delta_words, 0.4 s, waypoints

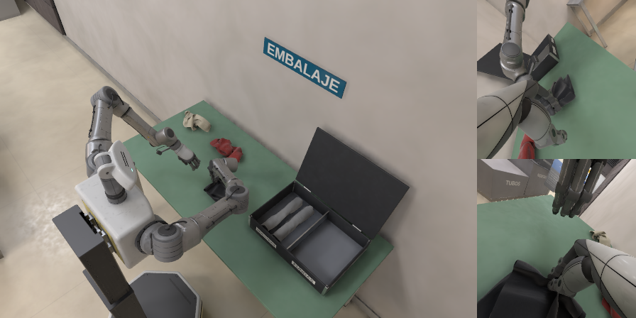R -101 1569 1246, 0 100 0, -69 0 73, 0, tips 16 39 135, 25 53 135, 7 58 137, -11 51 132. L -236 1473 1263, 14 97 20, -85 1 53, 40, tips 14 -23 134, 24 -79 136, 6 -79 135, -11 -79 131. Base. Camera 1603, 2 75 67, 100 -2 0

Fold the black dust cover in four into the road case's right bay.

R right 0 close 1t502516495i497491497m499493496r500500500 L right 37 down 27 near 55 tipaway 4 cw 12 tipright 3 close 1t500500500r500500500
